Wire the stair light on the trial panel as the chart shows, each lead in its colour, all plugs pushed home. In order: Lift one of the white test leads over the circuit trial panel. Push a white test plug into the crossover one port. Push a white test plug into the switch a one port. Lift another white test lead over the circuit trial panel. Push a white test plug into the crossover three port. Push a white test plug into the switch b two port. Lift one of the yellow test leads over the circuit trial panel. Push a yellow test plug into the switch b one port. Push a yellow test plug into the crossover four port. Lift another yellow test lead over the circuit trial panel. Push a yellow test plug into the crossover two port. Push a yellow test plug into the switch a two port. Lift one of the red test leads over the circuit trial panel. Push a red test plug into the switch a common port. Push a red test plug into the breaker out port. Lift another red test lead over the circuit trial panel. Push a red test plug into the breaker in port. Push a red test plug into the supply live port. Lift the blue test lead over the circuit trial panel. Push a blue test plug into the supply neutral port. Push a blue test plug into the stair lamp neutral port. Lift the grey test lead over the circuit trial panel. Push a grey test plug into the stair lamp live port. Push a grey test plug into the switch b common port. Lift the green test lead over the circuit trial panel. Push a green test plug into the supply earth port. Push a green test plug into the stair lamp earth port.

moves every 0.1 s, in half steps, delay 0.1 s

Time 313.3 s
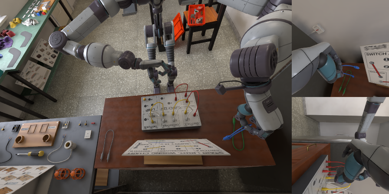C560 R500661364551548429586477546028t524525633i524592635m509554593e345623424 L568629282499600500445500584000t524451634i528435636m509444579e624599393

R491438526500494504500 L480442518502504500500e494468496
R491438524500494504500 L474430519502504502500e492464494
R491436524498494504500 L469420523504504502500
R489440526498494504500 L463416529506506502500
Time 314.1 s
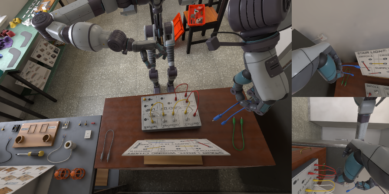C560 R495635373553549431583485553028t524525633i524592635m509554593e339597429 L554597293497600504451495587000t524451634i528435636m509444579e620585390

R470474489496484512500e492510518 L441434545508510502500e480442498
R469494471494482512500 L435440549508510502500e486418508
R471516459494484512500 L431450554508510502500e486418510
R475534451496486510500 L427468556508510504500e486434510
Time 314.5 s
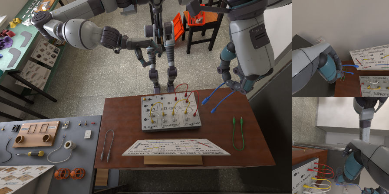C560 R489631370557551436577494563028t524525633i524592635m509554593e337597432 L542584303497600509457491590000t524451634i528435636m509444579e616573390

R481542448496490510500 L425482556508512504500e484444508
R485548448498492508500 L425502558508512504500e484454506
R487544450498494506500 L423512558508512504500e482474498
R489548454498496504500 L423530558508510506500e482498490
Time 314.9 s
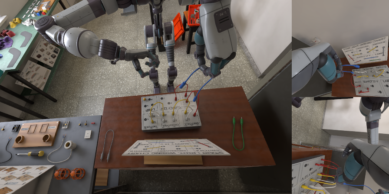C560 R485639360559553439572500569028t524525633i524592635m509554593e339601429 L526581316496599513465486593000t524451634i528435636m509444579e613560391

R491552454498496506500 L425546556508510506500
R491548452498496506500 L429556552508510504500
R493546452498496504500 L435566549508510504500
R501548454498496504500e521516470 L443572543508508504500
